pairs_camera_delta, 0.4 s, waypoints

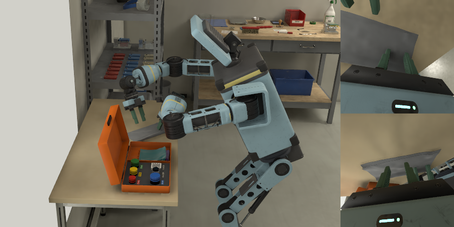R -160 36 2335, 31 95 7, 72 -28 63, 38. L -42 67 2346, -34 65 67, 73 -26 63, 36. Base. Camera 1052, 3 -91 -41

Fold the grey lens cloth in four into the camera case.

R: position x=+0 y=+0 z=+0 | L: position x=+7 y=+2 z=-2 rotation rx=-0.3 ry=+1.6 rz=+0.4 | base forward=+0 left=+0 turn_left=+0.0
